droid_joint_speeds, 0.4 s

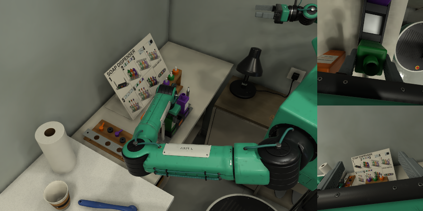R joints 59 110 -55 134 -25 0 -42, 499 -387 531, 89 46 -7, 43 -87 -22, 110. L joints 72 32 -92 95 -103 69 -14, 590 80 117, 4 -20 -98, -98 -21 0, 50. Torso joints 796. Base. Camera 50 748 1136, 46 -50 -74, -73 -68 1

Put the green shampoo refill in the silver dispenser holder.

[-0.03, -0.01, 0.02, -0.01, 0.00, 0.00, 0.00, 0.00, -0.04, -0.02, -0.01, -0.05, -0.02, -0.03, -0.03, 0.64, -0.001, 0.000, 0.000, 0.000]
